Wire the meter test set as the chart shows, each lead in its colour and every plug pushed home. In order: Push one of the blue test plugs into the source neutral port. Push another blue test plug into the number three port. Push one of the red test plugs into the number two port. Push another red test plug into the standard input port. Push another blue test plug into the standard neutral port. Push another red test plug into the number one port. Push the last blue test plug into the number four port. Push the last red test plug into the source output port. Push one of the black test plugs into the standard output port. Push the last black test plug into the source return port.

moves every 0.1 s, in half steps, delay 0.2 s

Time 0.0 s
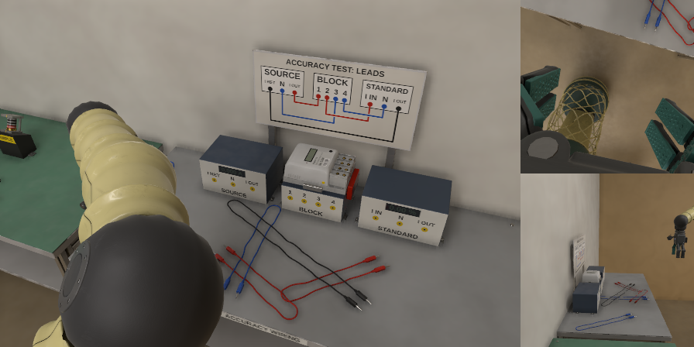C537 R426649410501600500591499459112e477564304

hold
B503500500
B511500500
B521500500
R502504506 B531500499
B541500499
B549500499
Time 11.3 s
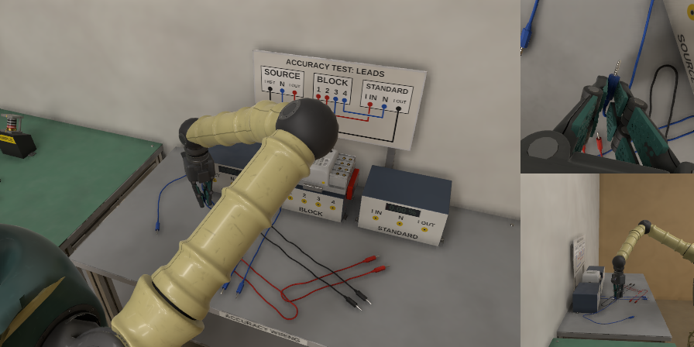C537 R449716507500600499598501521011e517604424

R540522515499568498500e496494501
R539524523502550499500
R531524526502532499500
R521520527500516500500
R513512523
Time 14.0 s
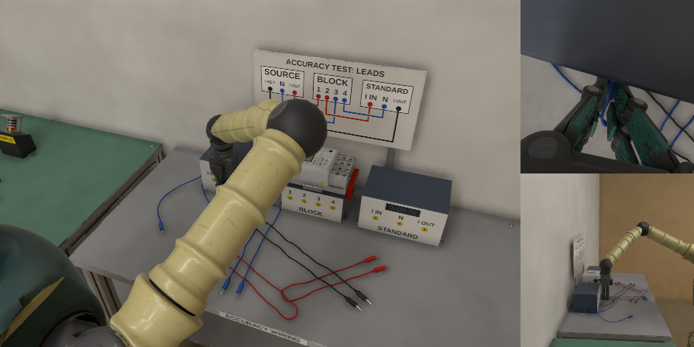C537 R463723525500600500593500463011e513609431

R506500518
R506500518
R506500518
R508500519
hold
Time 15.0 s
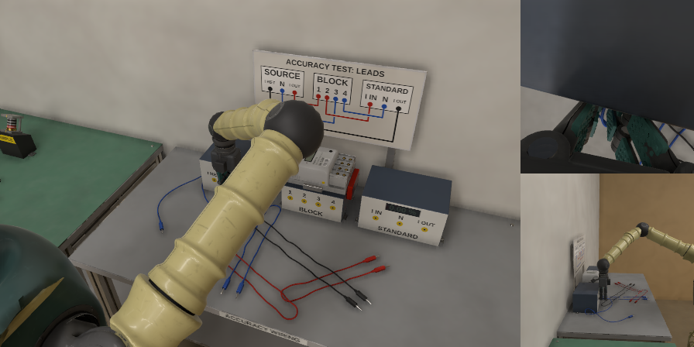C537 R464723528500600499593500463011e512611433

R498500501500500500500
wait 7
R500500500500500500523
hold
hold
hold
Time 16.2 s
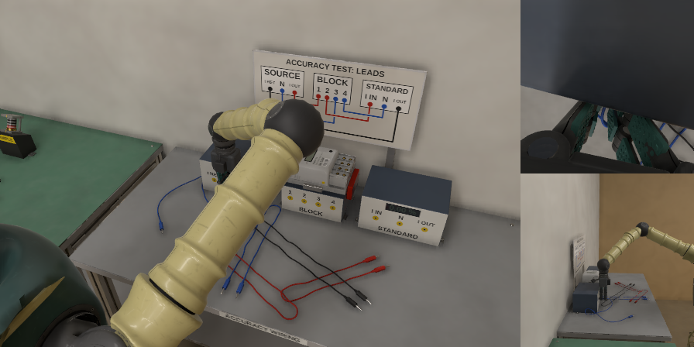C537 R464723528500600499593500463032e512610432

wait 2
R499498498
R499494498
R499486498500498500500
R494476492500492500500
R485468484500482500500
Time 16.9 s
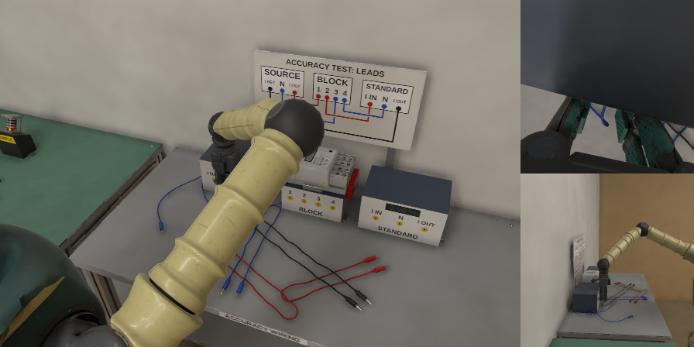C537 R464723528500600499593500463035e512610432

R475464479500466500500
R467468478500448500500e512494486
R461478480500430500500e515510493
R457488481500416500500e513516500
R454496483501408502500e508518504
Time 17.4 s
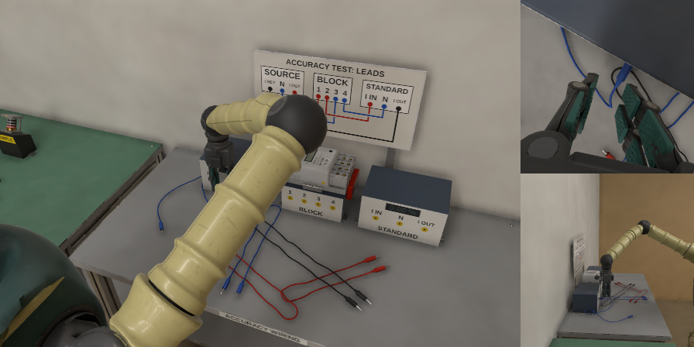C537 R458714523500600500600500495035e514607428

R454500483500406500500e508522507
R456500483500404500500e507526509
R458500485500404500500e507526509
R456504483498404501500e503524510
R455502485498404501500e501524512
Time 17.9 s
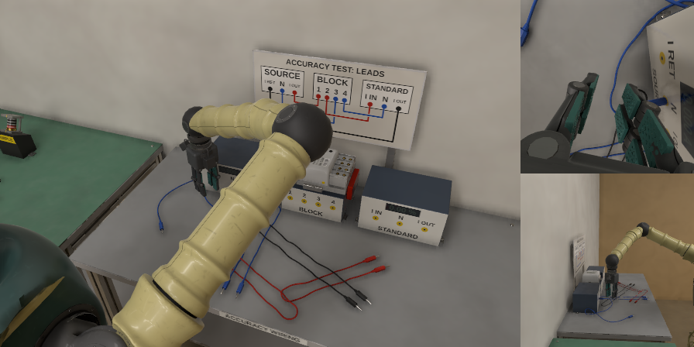C537 R446713518501600500567499574035e516613430

R456502483501406502500e503526510
R456502483501406502500e501524512
R458502482500404500500e498524514
R455502482500404500500e497526515
R455502485501406502500e496524514
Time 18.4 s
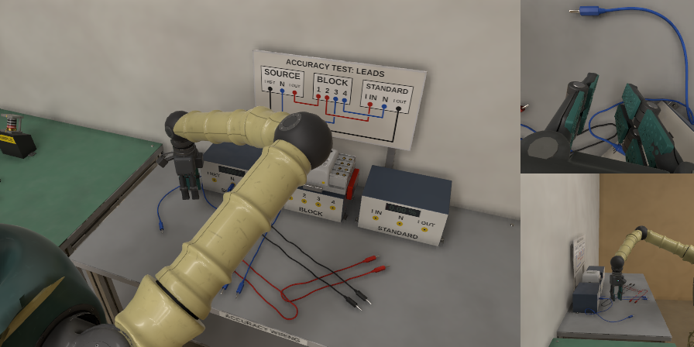C537 R436714514500600500491500600035e516618433

R458502485498406501500e494522515
R458502482500404500500e492522516
R455506482501404502500e491524517
R454516483500406500500e488528520
R454524483500410500500e483530524
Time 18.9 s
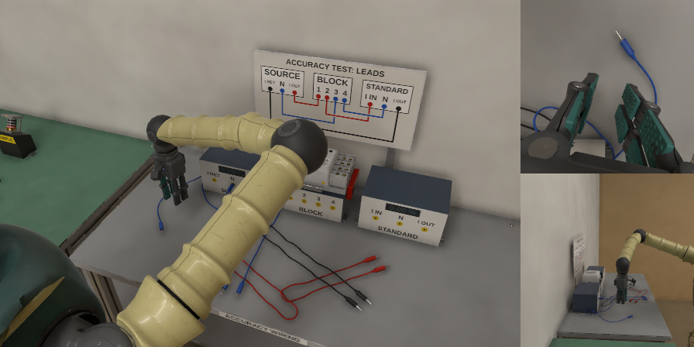C537 R422715509500600500411500546035e514626438

R456538483498424501500e486536524
R463544486498438501500e487538523
R474546490500458500500
R485540494501474502500
R492530496
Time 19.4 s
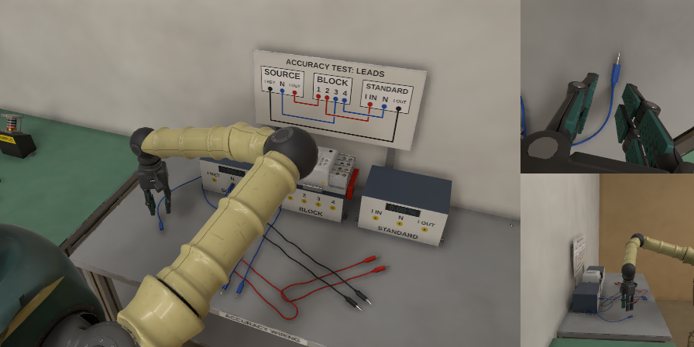C537 R412723505500600499402500479035e511633443

R499518498
R500508500500500500500
hold
hold
R500500500500500500492
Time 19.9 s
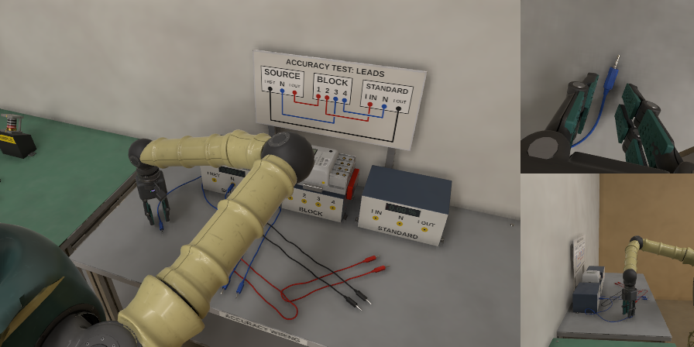C537 R410730504500600500405500467035e509637445

R502506499500502500500
R503514498500504500500
R502518499500504500500
R502520499e500512503
R500518500e500514503
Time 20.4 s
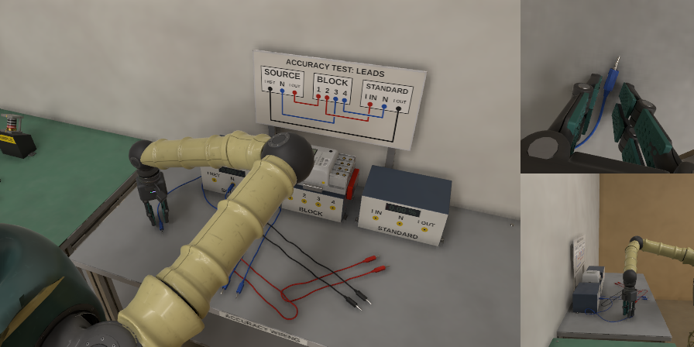C537 R410732504500600500405500469027e509638445

R500514500e500512503
R499508498e501508502
R499506498
hold
hold
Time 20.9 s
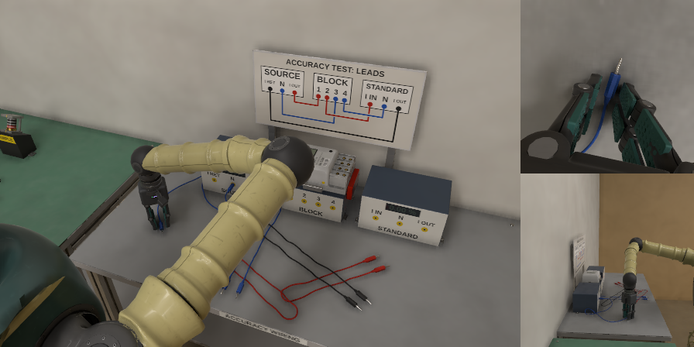C537 R410735504500600500405500470027e510640446

R500502500500500500473
hold
hold
hold
hold
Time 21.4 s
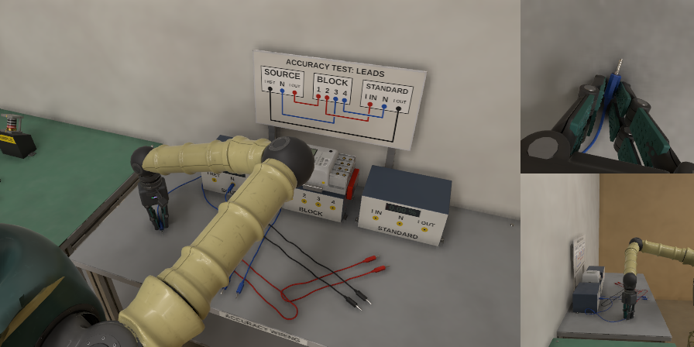C537 R410736504500600500405500470011e510640446

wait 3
R498496501
R498492501
R500480500500502500500
R502466499500504500500
R509450498500514500500e506472488
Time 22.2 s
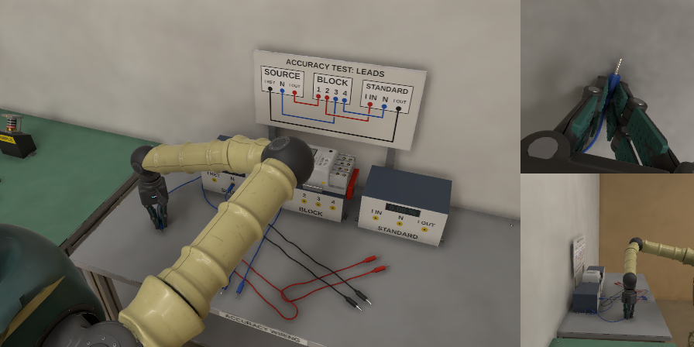C537 R410735504500600500405500470011e510639446

R518438496500530500500e514464479
R531434494500548500500e520458471
R545440490499566498500e531460462
R563452489499580498500e540460453
R580468485497588500500e548464444
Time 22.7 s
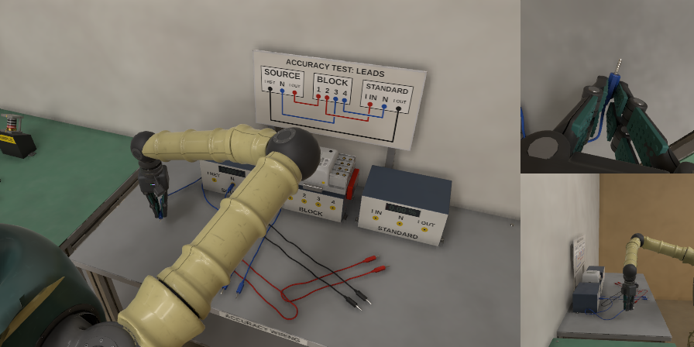C537 R414721503500600501400500492011e513631441

R594482480497590500500e554470437
R604490479499592498500e559478430
R608496479499594498500e559480426
R609500477499594498500e555480424
R609500477499592498500e551488426
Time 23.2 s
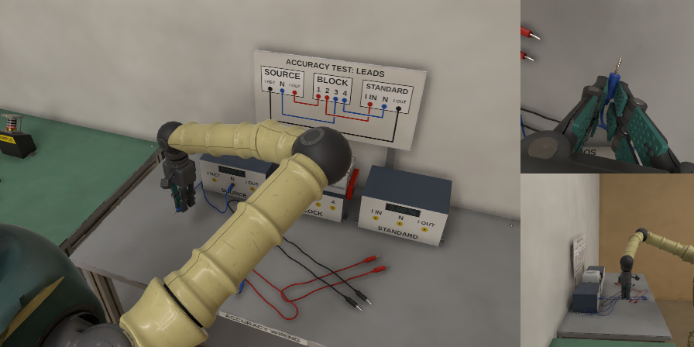C537 R440713498500600500433500575011e530621420

R609500477499592498500e550490425
R609498477499592498500e543488425
R609500477499592498500e539490426
R609500477499594498500e535494429
R611500479499594498500e534496430
